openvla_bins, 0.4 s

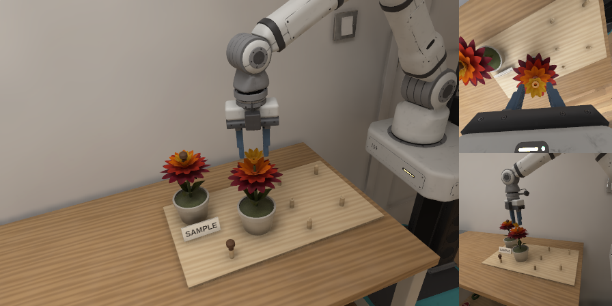R 56 -4 769, 8 85 53, 100 -7 -4, 44. Camera 1449, -8 -85 -53

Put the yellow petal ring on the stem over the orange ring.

129 134 132 128 128 128 103
